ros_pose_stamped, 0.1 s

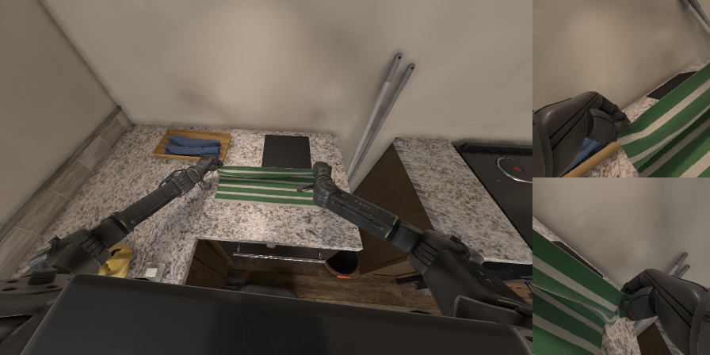R 603 -156 1006, 49 -5 -87, 87 -9 49, 0, tips 9 47 99, 19 41 103, 3 51 106, -10 41 102, -23 43 92. L 588 257 1010, 46 -29 -84, -86 8 -50, 0, tips 14 -45 101, 20 -48 107, 3 -45 105, -10 -39 102, -23 -41 92. Base. Head 6 54. Camera 127 8 1606, 58 6 -81, 10 -100 0
right_pose: {position: {x: 0.6032, y: -0.1558, z: 1.0057}, orientation: {x: 0.717, y: 0.649, z: 0.171, w: 0.189}}
right_gripper: {position: 0.0000}
right_thumb: {thumb_x: 0.0086, thumb_y: 0.0474, thumb_z: 0.0986}
right_index: {index_x: 0.0189, index_y: 0.0408, index_z: 0.1035}
right_middle: {middle_x: 0.0033, middle_y: 0.0509, middle_z: 0.1063}
right_ring: {ring_x: -0.0102, ring_y: 0.0413, ring_z: 0.1019}
right_little: {little_x: -0.0233, little_y: 0.0427, little_z: 0.0922}
left_pose: {position: {x: 0.5876, y: 0.2565, z: 1.0103}, orientation: {x: -0.620, y: 0.731, z: -0.272, w: 0.084}}
left_gripper: {position: 0.0000}
left_thumb: {thumb_x: 0.0144, thumb_y: -0.0452, thumb_z: 0.1007}
left_index: {index_x: 0.0198, index_y: -0.0481, index_z: 0.1065}
left_middle: {middle_x: 0.0034, middle_y: -0.0447, middle_z: 0.1050}
left_ring: {ring_x: -0.0104, ring_y: -0.0391, ring_z: 0.1024}
left_little: {little_x: -0.0231, little_y: -0.0407, little_z: 0.0918}
base: {forward: 0.0000, left: 0.0000, turn_left: 0.000}
head: {pan: 0.100, tilt: 0.948}

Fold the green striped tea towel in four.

right_pose: {position: {x: 0.5836, y: -0.1565, z: 0.9992}, orientation: {x: 0.714, y: 0.647, z: 0.178, w: 0.200}}
right_thumb: {thumb_x: 0.0166, thumb_y: 0.0660, thumb_z: 0.0858}
right_index: {index_x: 0.0158, index_y: 0.0273, index_z: 0.0962}
right_middle: {middle_x: 0.0041, middle_y: 0.0380, middle_z: 0.1002}
right_little: {little_x: -0.0232, little_y: 0.0435, little_z: 0.0922}
left_pose: {position: {x: 0.5661, y: 0.2557, z: 1.0027}, orientation: {x: -0.615, y: 0.729, z: -0.285, w: 0.095}}
left_thumb: {thumb_x: 0.0178, thumb_y: -0.0675, thumb_z: 0.0849}
left_index: {index_x: 0.0163, index_y: -0.0253, index_z: 0.0959}
left_middle: {middle_x: 0.0036, middle_y: -0.0356, middle_z: 0.1007}
left_little: {little_x: -0.0230, little_y: -0.0407, little_z: 0.0918}
